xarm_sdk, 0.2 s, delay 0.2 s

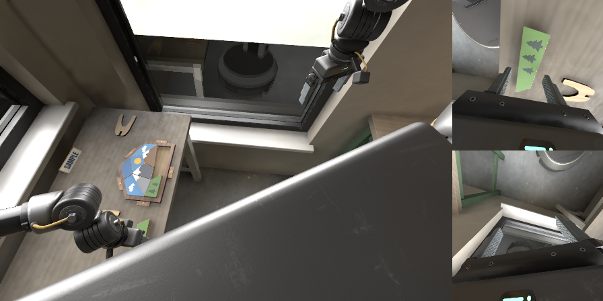R 390 -449 327, 0 0 -100, 0 100 0, 110. L 283 219 59, 0 0 -100, 51 86 0, 65. Base. Camera 109 -25 778, 43 -19 -88, -40 -92 0
right.set_servo_cartesian([390.1, -449.4, 327.1, 180.0, 0.0, 180.0])
right.set_gripper_position(850)
left.set_servo_cartesian([283.0, 219.1, 59.1, 179.9, 0.2, 149.2])
left.set_gripper_position(498)
base.move(0.0, 0.0, 0.0)

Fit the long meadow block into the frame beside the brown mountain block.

right.set_servo_cartesian([390.4, -449.7, 326.8, 180.0, 0.0, 180.0])
left.set_servo_cartesian([278.2, 222.6, 54.2, 179.9, 0.0, 149.1])
base.move(-0.1, 0.0, 0.0)
